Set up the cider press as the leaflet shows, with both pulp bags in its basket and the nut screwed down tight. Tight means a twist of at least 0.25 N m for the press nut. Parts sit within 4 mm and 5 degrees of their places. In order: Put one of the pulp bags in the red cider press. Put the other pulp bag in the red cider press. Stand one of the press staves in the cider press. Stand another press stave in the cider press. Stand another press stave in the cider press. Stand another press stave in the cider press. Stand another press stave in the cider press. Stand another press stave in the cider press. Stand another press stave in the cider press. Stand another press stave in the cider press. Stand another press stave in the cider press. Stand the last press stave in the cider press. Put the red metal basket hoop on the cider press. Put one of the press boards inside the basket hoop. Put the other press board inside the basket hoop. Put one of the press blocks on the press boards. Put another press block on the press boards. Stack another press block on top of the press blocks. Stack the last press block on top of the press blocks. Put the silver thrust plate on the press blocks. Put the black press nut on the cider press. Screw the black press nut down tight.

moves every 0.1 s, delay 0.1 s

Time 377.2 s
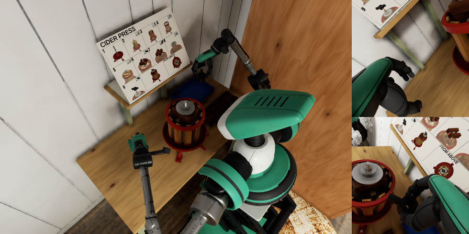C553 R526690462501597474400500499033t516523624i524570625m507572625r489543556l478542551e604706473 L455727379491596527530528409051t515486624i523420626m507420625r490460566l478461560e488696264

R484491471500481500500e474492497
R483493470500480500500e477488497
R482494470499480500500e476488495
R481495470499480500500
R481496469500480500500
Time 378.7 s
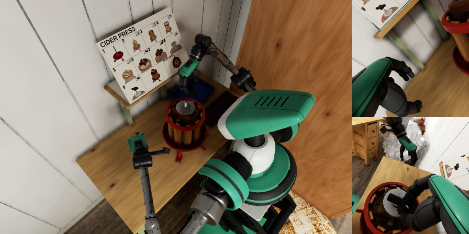C553 R509687433516597480422500437033t516523624i524570625m507572625r489543556l478542551e579698466 L455727379491596527530528409051t515486624i523420626m507420625r490460566l478461560e488696264

R486502480500489500500e482495490
R493501489500494500500
hold
hold
hold
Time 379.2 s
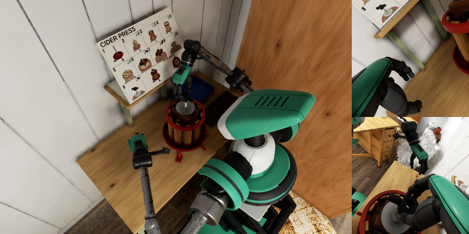C553 R505688427518597482429500429033t515523624i524571625m505572625r489543556l478542551e574697464 L455727379491596527530528409051t515486624i523420626m507420625r490460566l478461560e489696264

R502505500499499502500
R503512499499499503500
R503510499
hold
hold
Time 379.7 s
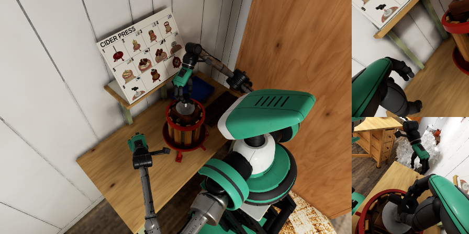C553 R506692427516597481430497429033t515523624i524571625m505572625r489543556l478542551e576700465 L455727379491596527530528409051t515486624i523420626m507420625r490460566l478461560e489696264

hold
hold
hold
R501499500
R501500500501501499500
R501501499
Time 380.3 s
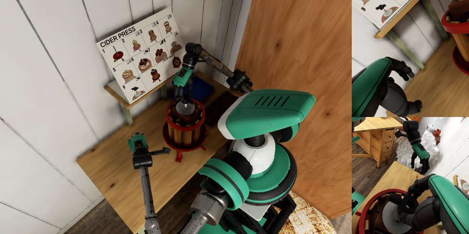C553 R506692427516597481429498429033t515523624i524571625m505572625r489543556l478542551e576700465 L455727379491596527530528409051t515486624i523420626m507420625r490460566l478461560e489696264

R500503499
R500504500t503541482
R500505500
R501504500
R501505500
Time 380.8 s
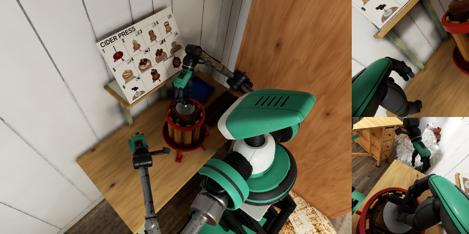C553 R506695427517597482429499430033t514523624i524570625m505572625r489543556l478542551e577702465 L455727379491596527530528409051t515486624i523420626m507420625r490460566l478461560e489696264

R500505500
R500505500
R500504500
R500504500
R500499500
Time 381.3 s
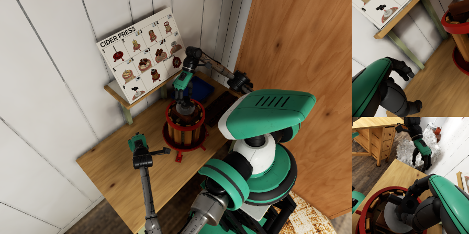C553 R507696427516597482429498430033t514523624i524570625m505572625r489543556l478542551e578703465 L455726379491596527530528409051t515486624i523420626m507420625r490460566l478461560e489696264

hold
hold
hold
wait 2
R499499501500502500500
R500499501500509500500
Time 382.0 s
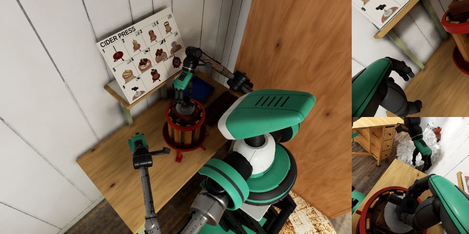C553 R506696427517597482429499430033t514523624i524570625m505572625r489543556l478542551e578703465 L455727379491596527530528409051t515486624i523420626m507420625r490460566l478461560e489696264

R500500500500515500500
R500500500500519500500
R500500501500520500500
R500500500500520500500t506541482
R500499500500519500500
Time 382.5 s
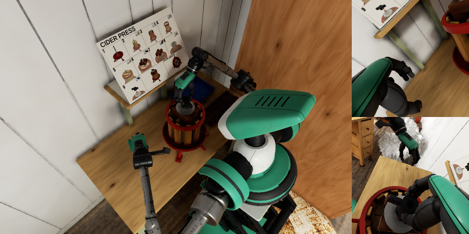C553 R506696427510597478411499455033t513523624i524570625m505572625r489543556l478542551e584704468 L455726379491596527530528409051t515486624i523420626m507420625r490460566l478461560e489696264

R500499500500519500500
R500500500500519500500
R501499500500520500500
R501499500500519500500
R500499500500519500500
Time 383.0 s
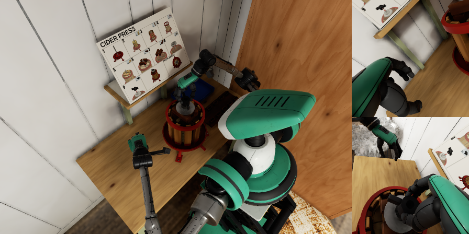C553 R506696427502597475401499487033t514523624i524570625m505572625r489543556l478542551e590703470 L455727379491596527530528409051t515486624i523420626m507420625r490460566l478461560e489696264

R501500500500519500500
R501500500500519500500
R500499500500519500500
R500499500500519500500
R501500500500520500500
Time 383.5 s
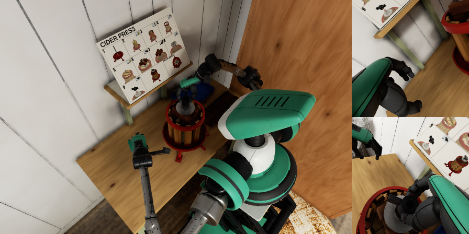C553 R506697427494597476402499521033t514523624i524570625m505572625r489543556l478542551e592700471 L455726379491596527530528409051t515486624i523420626m507420625r490460566l478461560e489696264

R501500499500520500500
R500499499500519500500
R500499499500519500500
R500500499500519500500
R501500499501519500500
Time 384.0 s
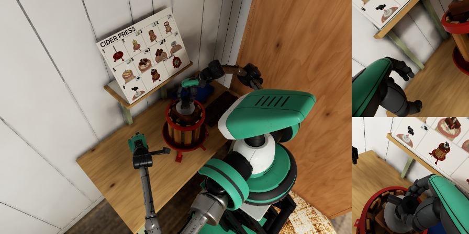C553 R506697427485597480417499556033t514523624i524570625m505572625r489543556l478542551e590696470 L455726379491596527530528409051t515486624i523420626m507420625r490460566l478461560e488696264

R501499499500519500500
R500499499500519500500
R500500499500519500500
R500500499500519500500t507541482
R500499499500519499500
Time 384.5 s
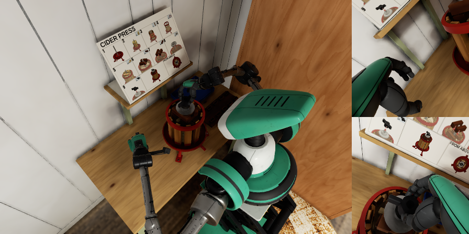C553 R506697427480597485438499578033t513523624i524570625m505572625r489543556l478542551e585691468 L455726379491596527530528409051t515486624i523420626m507420625r490460566l478461560e489696264

R500499499500519499500
R500499499501519500500
R500500499501519500500
R500499499500519500500
R500499499499519500500
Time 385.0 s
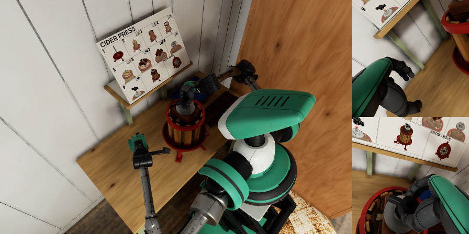C553 R506697427476597493467499594033t514523624i524570625m505572625r489543556l478542551e580683464 L455726379491596527530528409051t515486624i523420626m507420625r490460566l478461560e488696264

R500499499500518500500
R500499499500511500500
hold
hold
R500500499500500500500t505530490i498485496m500484495e503494499
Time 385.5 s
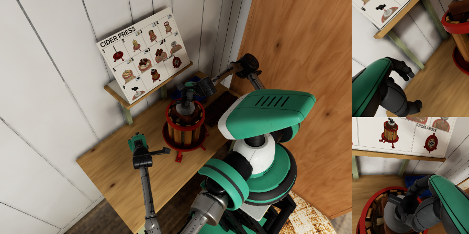C553 R506697427475597497483499599033t514523624i524570625m505572625r489543556l478542551e580674461 L455727379491596527530528409051t515486624i523420626m507420625r490460566l478461560e489696264

Rt501509498i500496499m500495499
Rt500499500i500501500m500501500
Rt500499500i500501500m500501500
Rt500498500i500501500m500501500
Rt500498500i500502500m500502500
Rt501493500i500506500m500505500r500499502l500499501
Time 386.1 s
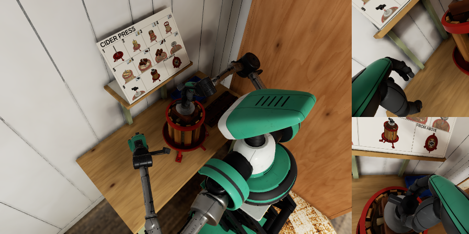C553 R506697427475597497483499599038t514521624i524573625m505575626r489543556l478542551e581673461 L455727379491596527530528409051t515486624i523420626m507420625r490460566l478461560e489696264

Rt501492500i500509500m501509499r500498504l501499504
Rt501494500i500506500m501506499l501498506
Rt501498500i500501500m501501499r500499506l501500504
R500497500m500497500l500500502
R500487500t500501500r500500504l500500502e503487495
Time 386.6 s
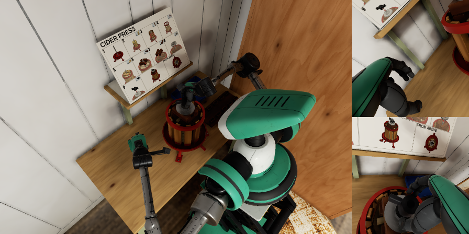C553 R506697427475597497483499599053t515513624i524580625m506581625r490541561l478540556e580673461 L455727379491596527530528409051t515486624i523420626m507420625r490460566l478461560e489696264

R500478500e508478493
R501474500r500500502e509474490
R501477500r500500502l501500501e508478491
R500486500l501500501e505487494
hold
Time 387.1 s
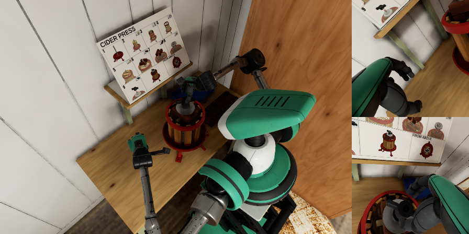C553 R506687427475597497483499599050t515514624i524579625m506579625r490541565l478540558e584663457 L455726379491596527530528409051t515486624i523420626m507420625r490460566l478461560e489696264

R500500500l500499501
hold
Rt501500500i500501500
Rt519504501i501511500m500506501r500500502
Rt543530493i502531494m500526502r500499517l501499507
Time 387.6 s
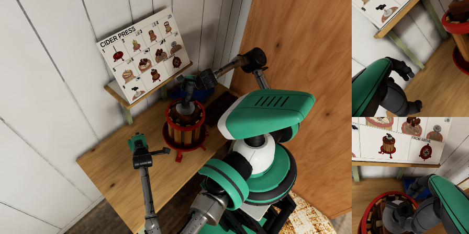C553 R506686427475597497483499599051t516514624i524580625m506579625r490541566l478539559e584663457 L455726379491596527530528409051t515486624i523420626m507420625r490460566l478461560e489696264

Rt552553477i502550482m499549495r497527549l496509531
Rt534569460i501546477m498562478r492579545l486546544
Rt498565456i500529482m498546476r493599515l479577522
Rt487541470i500511491l482570498
Rt493515487i500505496l492537485
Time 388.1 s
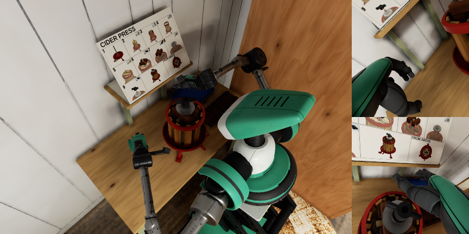C553 R506686427475597497483499599036t567592583i526637603m504648607r482625614l461596603e584663457 L455727379491596527530528409051t515486624i523420626m507420625r490460566l478461560e489696264

Rt497501500i496490509m500492507r501504497l501509493
Rt496485510i491460524m499451522r502472515l503495504
Rt485471513i491428525m500407503r504427510l509458513
Rt474459507i496427513m502407464r506408473l516427491
Rt469459495i500446500m503444453r506434448l516433465
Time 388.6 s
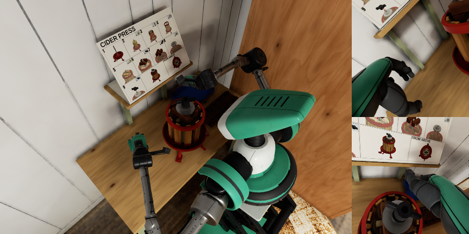C553 R506687427475597497483499599000t550581588i516587628m503577621r485586620l463590603e584663457 L455727379491596527530528409051t515486624i523420626m507420625r490460566l478461560e488696264

Rt477471493i501475496r503473458
Rt488485494m500497491r501496484l507494478
Rt494494497i500497499m500499495r500500494l501499492
R501501502501500498500t497497498i500498500m500500496l501500495
R504504508504500493500l500501496e502492496
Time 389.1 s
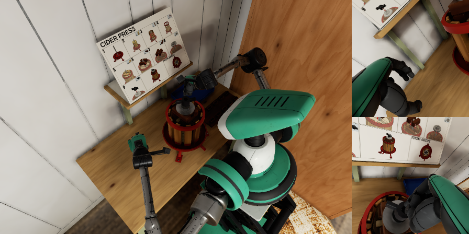C553 R506686427476597497483499599000t523546581i517549625m506543576r490540568l478538562e584663457 L455727379491596527530528409051t515486624i523420626m507420625r490460566l478461560e488696264

R506507514507501488500e504486492
R508510518509501485500e504484490
R508515517508501485500e502487491
R505520512506500490500e503490494
R504523504e504493496
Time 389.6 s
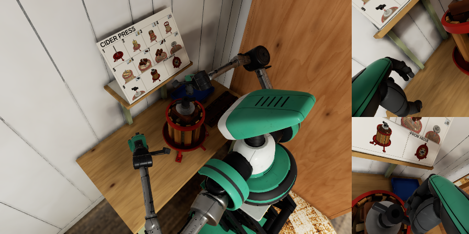C553 R509692434497600509483491598000t521544580i517547624m506544575r490540567l478539559e586656453 L455726379491596527530528409051t515486624i523420626m507420625r490460566l478461560e489696264

R507516497e507493497
R511505493e509491496
R513500488e509488493
R513500484e505490493
R510499480e500492492
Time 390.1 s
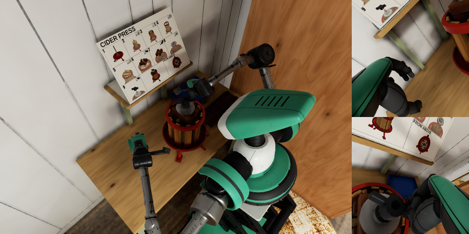C553 R514698432498599511483489598000t521544580i517547624m506544575r490540567l478539559e590652451 L455727379491596527530528409051t515486624i523420626m507420625r490460566l478461560e489696264

R505500478e497489488
R500500477e495486482
R495499478e491488482
R490500480
R486500483
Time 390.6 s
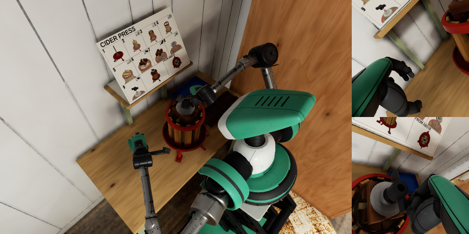C553 R515698421498599511483489598000t521544580i517548625m506544575r490540567l478539559e586647444 L455727379491596527530528409051t515486624i523420626m507420625r490460566l478461560e488696264

R482500487
R479500491
R478500496
R478500502
R479500508
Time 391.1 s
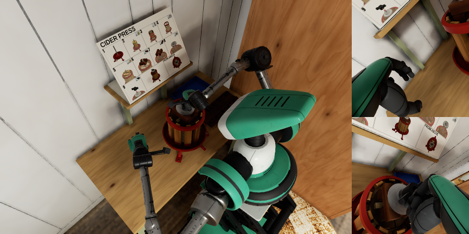C553 R504698416499599510483490598000t521544580i517547624m506544575r490540567l478539559e577648439 L455726379491596527530528409051t515486624i523420626m507420625r490460566l478461560e489696264

R481501512500500500500i499502501
R485501516e496503500
R489500518i499503501e500502502
R494500521
R498500522
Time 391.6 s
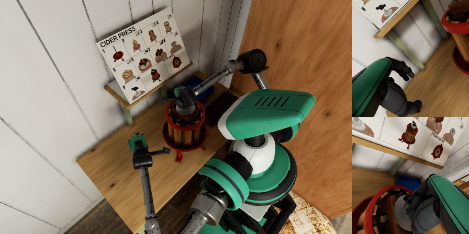C553 R497698423499599510483490598000t521544580i517548624m506544575r490540567l478539559e575650439 L455727379491596527530528409051t515486624i523420626m507420625r490460566l478461560e489696264

R503500522
R508500521
R513500519
R517500515
R520500510
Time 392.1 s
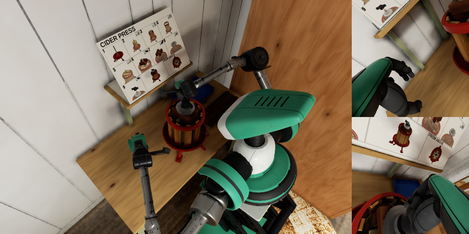C553 R500698433499599510483490598000t521544580i517548625m506544575r490540567l478539559e582651446 L455727379491596527530528409051t515486624i523420626m507420625r490460566l478461560e489696264

R522500506e519497508
R523500500e518496506
R522500495e516496504
R520500490
R517500487
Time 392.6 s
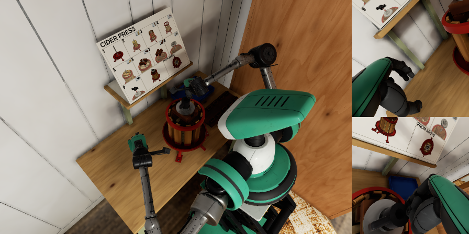C553 R512698434498599510483489598000t521544580i517550625m506544575r490540567l478539559e590649449 L455727379491596527530528409051t515486624i523420626m507420625r490460566l478461560e489696264

R514500483
R510500480i500498499
R505500477
R500500477
R494500478i500501500
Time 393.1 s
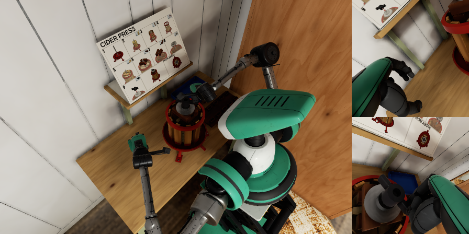C553 R516699425498599511483489598000t521544580i517550625m506544575r490540567l478539559e589648446 L455726379491596527530528409051t515486624i523420626m507420625r490460566l478461560e488696264

R489500480
R485500484i500501501e483496485
R482500487i501494498
R479500492i501492498
R478501497
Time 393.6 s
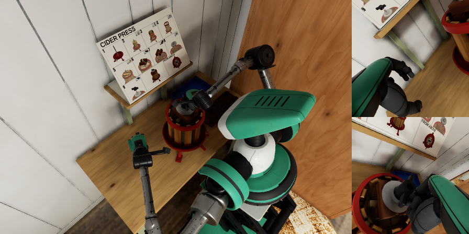C553 R510699417499599510483489598000t521544580i517550625m506544575r490540567l478539559e580646439 L455726379491596527530528409051t515486624i523420626m507420625r490460566l478461560e489696264

R478500503i500498500
R479500507i500498499
R482500512i500499500
R485500516i500499500
R489500519
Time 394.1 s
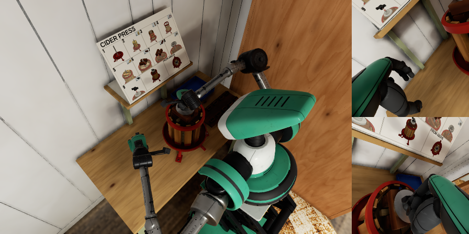C553 R498699420499599510483490598000t521544580i518544623m506544575r490540567l478539559e575649438 L455727379491596527530528409051t515486624i523420626m507420625r490460566l478461560e489696264

R494501521i500501500
R499500522e508501508
R504500522i499503501e512500510
R509500521i499505502e514500511
R514500518
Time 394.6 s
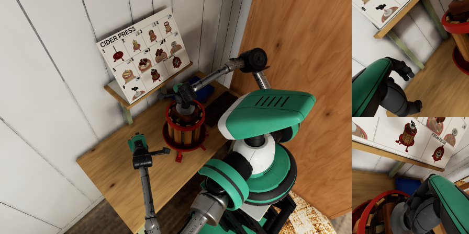C553 R498699430499599510483490598000t521543580i518544623m506544575r490540567l478539559e579650443 L455727379491596527530528409051t515486624i523420626m507420625r490460566l478461560e489696264

R517500514i499503501
R520500510i499503501
R522500505
R523500501
R522500495
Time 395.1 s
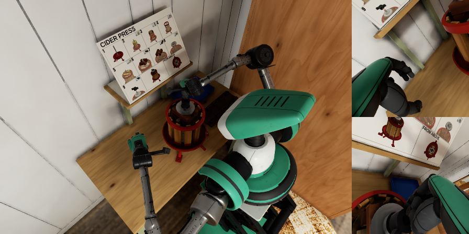C553 R507699436498599510483489598000t521544580i517548625m506544575r490540567l478539559e588650448 L455727379491596527530528409051t515486624i523420626m507420625r490460566l478461560e489696264

R520500490
R517500485e508494497
R513500482
R509500480i500498499
R504500478
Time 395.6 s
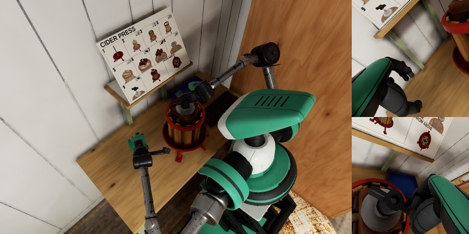C553 R515700429498599511483489598000t521544580i517551625m506544575r490540567l478539559e591648447 L455727379491596527530528409051t515486624i523420626m507420625r490460566l478461560e488696264

R499500477
R494500478i500501500
R489500481
R485500484i500501501
R481500488i501494498
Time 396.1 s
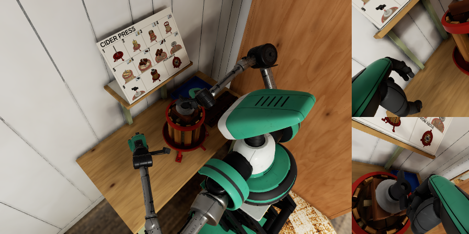C553 R512700418499599511483489598000t521544580i516553626m506544575r490540567l478539559e584646442 L455726379491596527530528409051t515486624i523420626m507420625r490460566l478461560e488696264

R479500492i501492498
R478500497e485501489
R478500502i500498500e488501492
R480500508i500498499e490503496
R482501513i500499500e493504500
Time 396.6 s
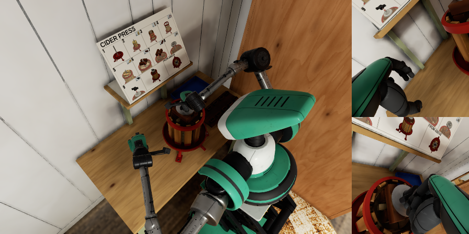C553 R503700417499599510483490598000t521544580i518545624m506544575r490540567l478539559e576647437 L455726379491596527530528409051t515486624i523420626m507420625r490460566l478461560e489696264

R485501517i500499500
R489500519
R494500521i500501500
R499500521i500501500
R501500514i499504501
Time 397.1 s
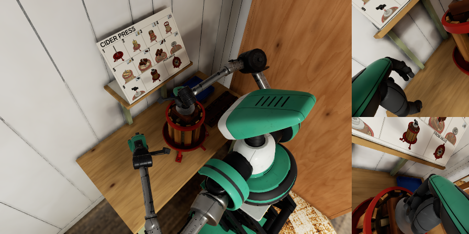C553 R497700426499599510483490598000t521543580i518544623m506544575r490540567l478539559e576650440 L455727379491596527530528409051t515486624i523420626m507420625r490460566l478461560e489696264

Ri499505502
Ri499506502
Ri499503501
Ri499503501
R501499502i499503501
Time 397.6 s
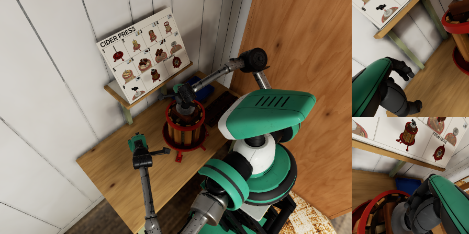C553 R497700428499599510483490598000t521544580i517546624m506544575r490540567l478539559e576650441 L455727379491596527530528409051t515486624i523420626m507420625r490460566l478461560e489696264

R504500509i499504501
R509500515
R514500518
R518500515i499504501
R520500510e520497509
